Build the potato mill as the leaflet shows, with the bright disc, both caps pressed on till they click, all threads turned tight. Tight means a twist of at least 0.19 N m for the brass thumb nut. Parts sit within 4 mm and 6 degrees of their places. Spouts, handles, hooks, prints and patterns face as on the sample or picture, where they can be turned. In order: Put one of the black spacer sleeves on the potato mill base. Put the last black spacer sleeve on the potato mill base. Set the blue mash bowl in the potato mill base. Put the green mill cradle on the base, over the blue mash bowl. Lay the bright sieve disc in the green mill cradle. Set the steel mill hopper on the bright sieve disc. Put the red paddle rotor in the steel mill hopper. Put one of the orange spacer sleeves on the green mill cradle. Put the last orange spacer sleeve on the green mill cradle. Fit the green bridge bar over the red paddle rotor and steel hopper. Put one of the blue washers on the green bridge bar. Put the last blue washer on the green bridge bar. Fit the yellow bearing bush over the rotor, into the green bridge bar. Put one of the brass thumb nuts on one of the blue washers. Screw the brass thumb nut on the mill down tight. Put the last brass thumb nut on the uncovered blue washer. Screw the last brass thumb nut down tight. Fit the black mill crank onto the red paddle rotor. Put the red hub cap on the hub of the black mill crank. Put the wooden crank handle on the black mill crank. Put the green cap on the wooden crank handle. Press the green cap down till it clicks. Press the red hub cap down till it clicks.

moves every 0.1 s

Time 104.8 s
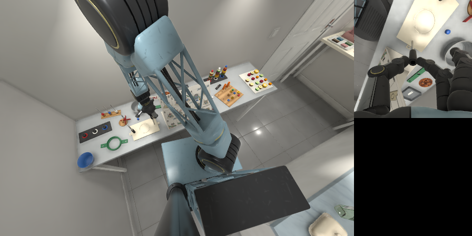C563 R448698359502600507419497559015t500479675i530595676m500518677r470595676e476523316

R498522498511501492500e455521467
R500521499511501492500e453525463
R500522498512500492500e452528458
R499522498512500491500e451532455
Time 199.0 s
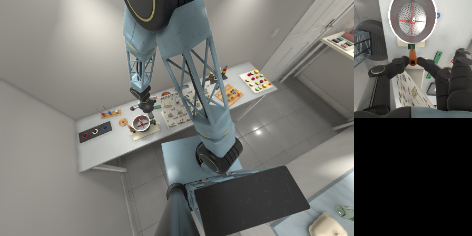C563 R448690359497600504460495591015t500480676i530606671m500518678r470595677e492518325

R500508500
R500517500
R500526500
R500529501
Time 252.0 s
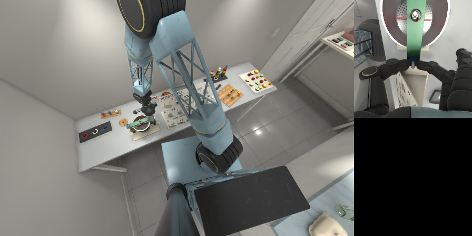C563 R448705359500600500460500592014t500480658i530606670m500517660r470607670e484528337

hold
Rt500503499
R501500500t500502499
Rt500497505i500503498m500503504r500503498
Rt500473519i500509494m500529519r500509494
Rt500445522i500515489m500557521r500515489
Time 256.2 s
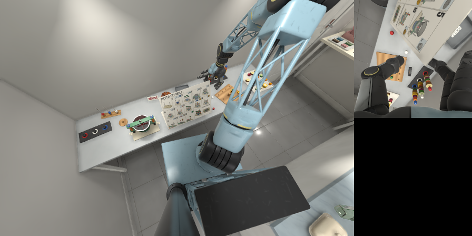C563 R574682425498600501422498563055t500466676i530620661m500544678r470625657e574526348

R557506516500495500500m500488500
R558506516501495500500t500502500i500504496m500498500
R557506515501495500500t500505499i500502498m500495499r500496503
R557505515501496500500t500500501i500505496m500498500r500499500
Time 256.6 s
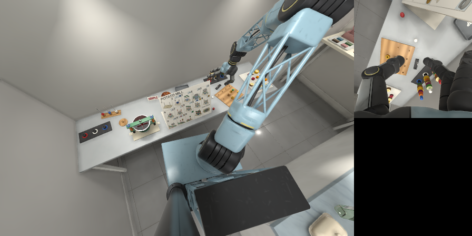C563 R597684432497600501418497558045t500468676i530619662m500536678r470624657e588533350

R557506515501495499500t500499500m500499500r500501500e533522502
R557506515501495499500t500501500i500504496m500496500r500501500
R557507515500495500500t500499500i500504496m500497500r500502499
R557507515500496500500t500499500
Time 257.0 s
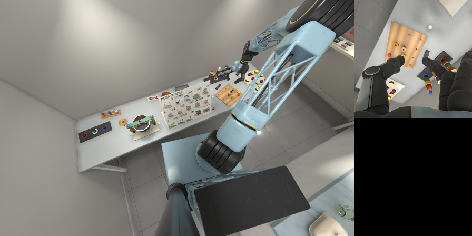C563 R620686438497600501414497552041t500468676i530620661m500532678r470625657e601543351

R556512515501495500500i500503497
R554517515501495499500
R551525513501495499500
R547533513501495499500i500503497
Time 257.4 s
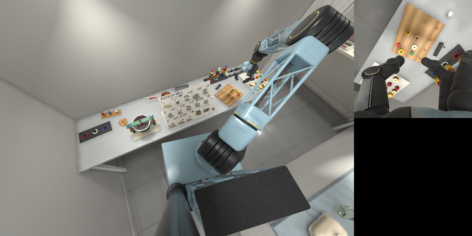C563 R642693444497600501411497546041t500467676i530619662m500531678r470625657e613556354

R539542510501496500500i500503497
R531548508501496500500i500503497
R520553506501495499500i500507494
R513553504501495499500
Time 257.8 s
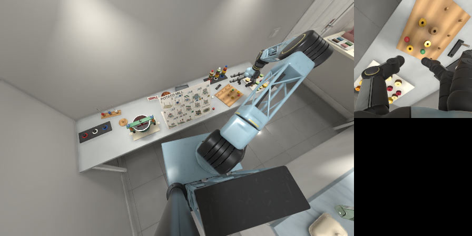C563 R656711447496600501408496540041t500467676i530618663m500531678r470625657e621575359

R506544502i500507494
R502531501501498499500
R499516500
hold
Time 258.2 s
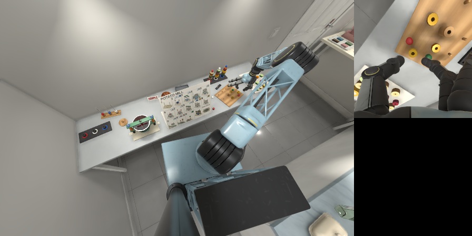C563 R657725447497600501407496536041t500467676i530625657m500531678r470625657e624586362

R500500500500500500500
R500499500
hold
hold
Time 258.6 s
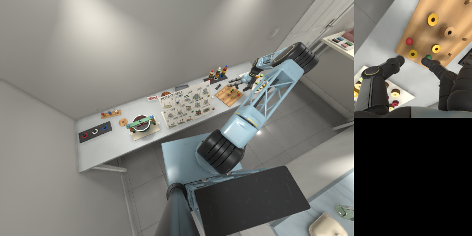C563 R657725447497600501407496536041t500467676i530625657m500531678r470625657e624586362

hold
R499510500
R499520500
R499526499
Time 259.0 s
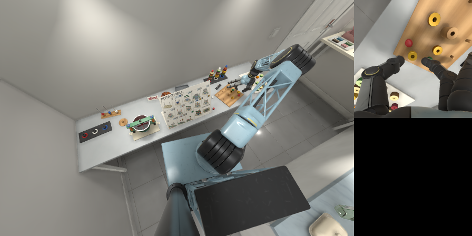C563 R657730447496600501407496536041t500467676i530625657m500531678r470625657e624588363

R500522500
R500513499
hold
R500500500
hold
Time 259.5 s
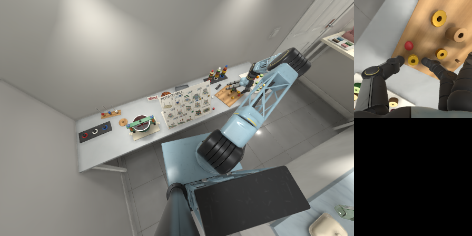C563 R657735447497600501407496536041t500467676i530625657m500531678r470625657e624593364

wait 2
Rt500502500m500499500
Rt500505500m500496500
Rt500508500m500492500
Rt500511500m500490500
Rt500501500m500499500
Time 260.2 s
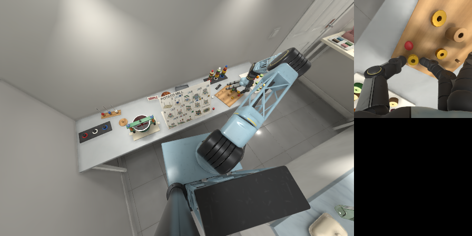C563 R657735447497600501407496536028t500473676i530625657m500525678r470625657e624593364

Rt500505499i500498502m500493498r500498502
Rt500508497i500494505m500487495r500494505
Rt500512496i500490508m500482494r500491508
R499499500m500485495r500492507
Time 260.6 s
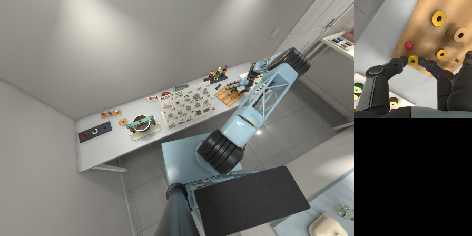C563 R657735447497600501407496536022t500476675i530621660m500521677r470621660e624593364

R495493500i500492506r500492506
R489485501i500492505r500492506
R476477503500501500500i500492505r500493505
R463474504500503500500i500492505
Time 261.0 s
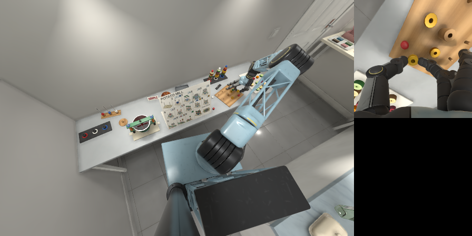C563 R653730448497600501407496537021t500476675i530609669m500521677r470608670e622587364

R452473506500504500500i500492505
R448474506500504500500i500492505
R445476506500504500500i500492504
R445478506499504500500
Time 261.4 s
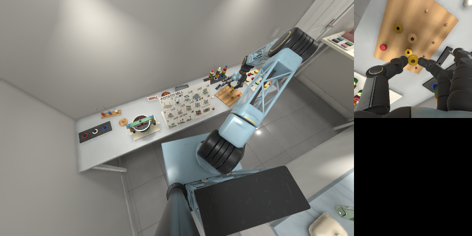C563 R636721450497600502409497541021t500476675i530602673m500521677r470606671e612573366

R444479506499504501500
R445479506499505501500i500496501e473476505
R445479506500505500500
R445479507500504500500
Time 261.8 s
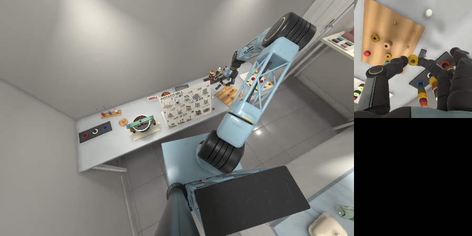C563 R610712453497600502412497548021t500476675i530595676m500521677r470606671e599563369

R444480507499504501500
R444480506499504501500
R445479506500504500500
R444479506500504500500
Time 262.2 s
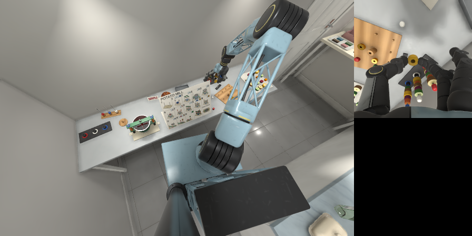C563 R588704455497600502415497553021t500476675i530594676m500521677r470606671e585554371

R444479506499505501500
R445480505499505501500
R445479502500504500500
R444479498500504500500
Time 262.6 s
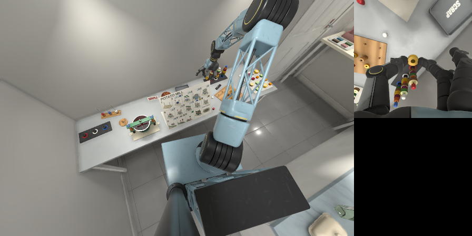C563 R566696457497600502419497558021t500476675i530594676m500521677r470606671e572548371

R444479492500504500500
R446480489500504500500
R447480484500504500500
R448481480499505501500
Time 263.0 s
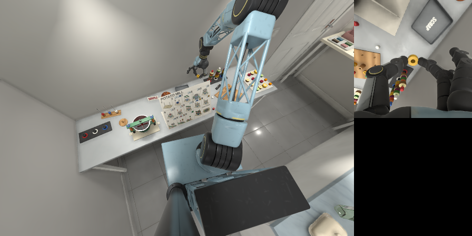C563 R544687453498600503422497563021t500476675i530594676m500521677r470606671e558539368

R450481475499505501500
R453482471500504500500
R454483466500504500500
R455484462499504500500
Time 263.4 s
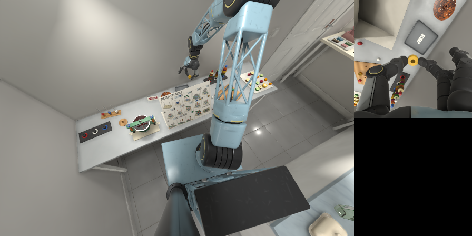C563 R526681444498600503426496567021t500476675i530594676m500521677r470606671e547530360

R458484461499504500500
R459484461499504500500
R459484460499504501500
R459485460500504501500
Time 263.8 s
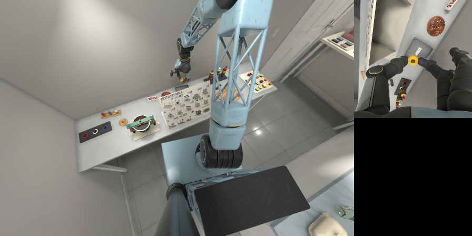C563 R507674426498600503431496572021t500476675i530594676m500521677r470606671e538521350

R459485460500505500500
R459485460499505500500
R458484460499504500500
R460485460499504500500
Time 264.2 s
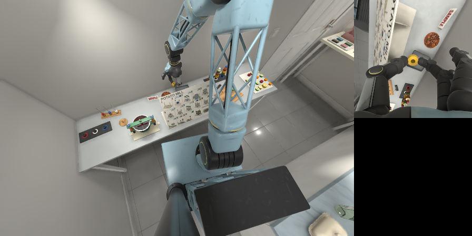C563 R493669412498600503435496576021t500476675i530594676m500521677r470606671e529514339

R459485460499504500500
R459485460499504500500
R459485460499504500500
R459485460500505501500
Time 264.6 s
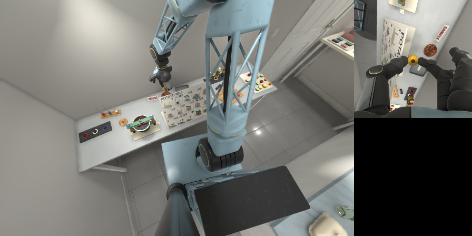C563 R474662394498600503440497580021t500476675i530594676m500521677r470606671e523509327

R458484460500505501500
R458485460499504500500
R459485460499504500500
R460486460499504500500
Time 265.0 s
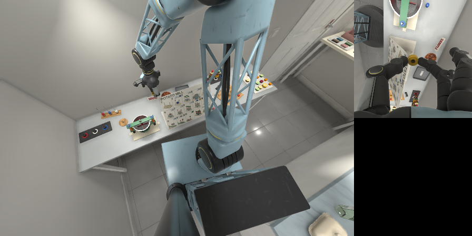C563 R459656380498600503445497583021t500476675i530594676m500521677r470606671e517506318

R459487460500504500500
R458492460500504500500
R458502460500504501500e485503495
R460513462499504501500
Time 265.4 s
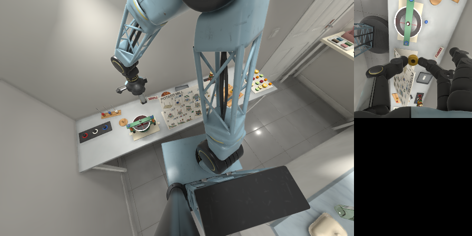C563 R440653362498600504451496587021t500476675i530594676m500521677r470606671e512505312

R466528467499505500500
R472540473499505500500
R481549481500504500500
R490550489500504501500
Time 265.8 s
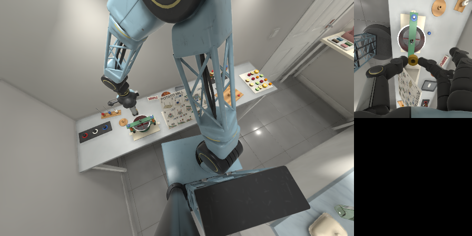C563 R428667351499600503456497590021t500476675i530594676m500521677r470606671e499511317

R497543495500503501500
R500532499500502501500
R500516500
R501505500
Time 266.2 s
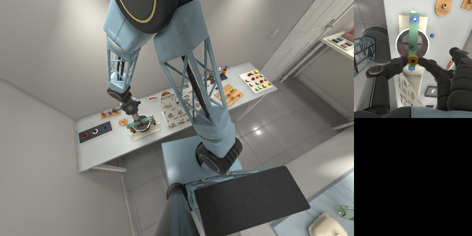C563 R427681349499600503459497591021t500476675i530594676m500521677r470606671e490517322

hold
hold
hold
R501510500t500518493i500504499m500474490r500503498
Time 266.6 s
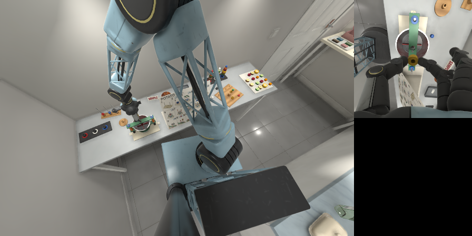C563 R427681349498600503459496591021t500477675i530594676m500521677r470606671e490517322

R501520500t500528487m500460479
R500525500t500530486i500502500m500458477
R499522500t500530486i500499501m500458477r500502499
R500517500i500497501r500501499
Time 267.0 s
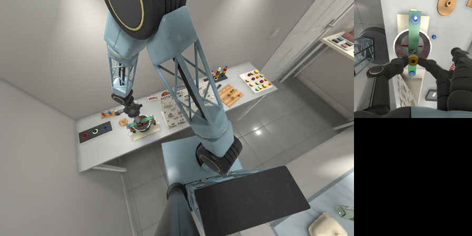C563 R427690349498600503459497591019t500478675i530597676m500520677r470608670e485521325

R501514500m500457476
R500513501
R500514500r500497502
R500516500r500495503
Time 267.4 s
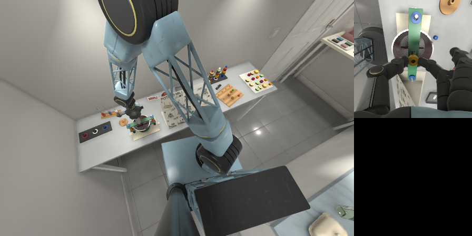C563 R427696349498600503459497591019t500478675i530595676m500520677r470607671e481525327

R499515501
R500510501
R500504500
Rr500498501
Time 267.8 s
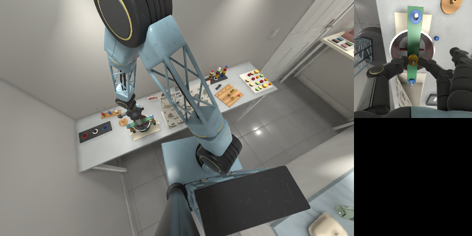C563 R427699350498600503459497591019t500478675i530595676m500520677r470603673e477527328

hold
hold
R501500500
Rr500498501
R501501500
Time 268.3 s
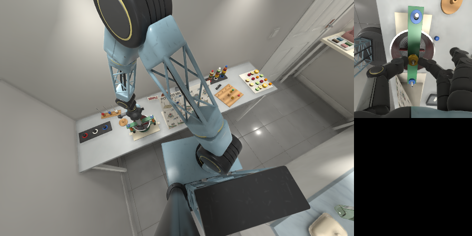C563 R427699350498600503459497591019t500478675i530595676m500520677r470601674e477527328

R500502500
R500504500
R500504500
R501505500
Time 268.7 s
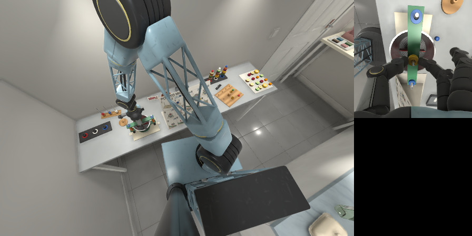C563 R427700350498600503459497591019t500478675i530595676m500520677r470600674e477528328

R501506500
R501505500
hold
hold
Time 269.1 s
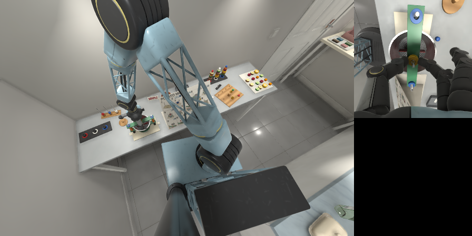C563 R427702350498600503459497591019t500478675i530595676m500520677r470600674e476529329

hold
R500503500
R500506500
R500508500
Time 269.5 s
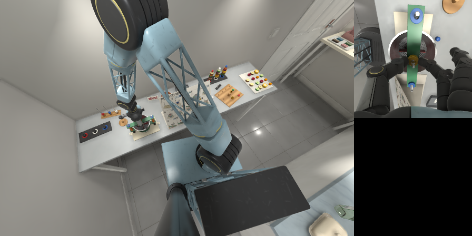C563 R427703350498600503459496591019t500478675i530595676m500520676r470600674e475529329

R500509500
R500509500
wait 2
R500507500
R500504500
